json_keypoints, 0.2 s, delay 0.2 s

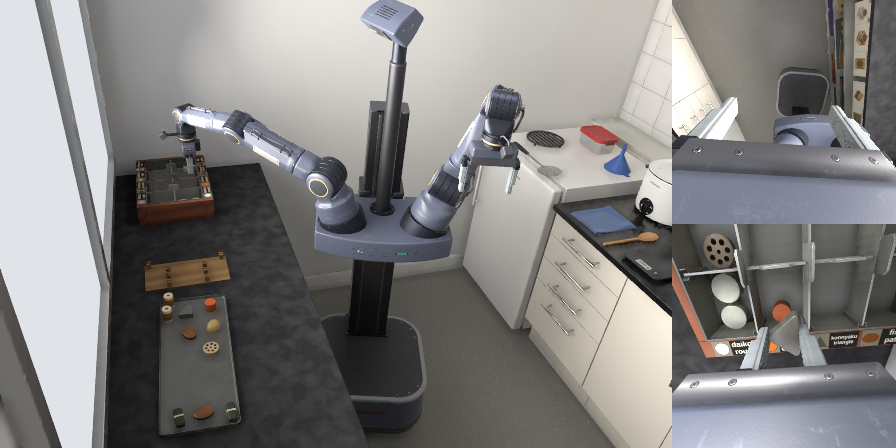R -256 -736 147, -1 0 -100, -95 -31 1, 34. L 428 208 517, 0 0 -100, 0 -100 0, 110. Base. Camera 1725 -180 1248, -83 1 -56, -2 100 5
{"right": {"points": [-254.8, -735.7, 266.8, -229.8, -727.3, 146.6, -281.2, -743.9, 146.9]}, "left": {"points": [428.7, 208.2, 636.9, 428.4, 143.2, 516.9, 428.4, 273.2, 516.9]}, "base": [0.0, 0.0, 0.000]}

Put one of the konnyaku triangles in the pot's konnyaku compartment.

{"right": {"points": [-257.5, -736.6, 265.6, -232.9, -728.3, 145.5, -282.9, -744.5, 145.6]}, "left": {"points": [425.0, 207.0, 638.2, 425.0, 142.2, 518.1, 425.0, 272.2, 518.3]}, "base": [-59.6, -19.5, 0.000]}
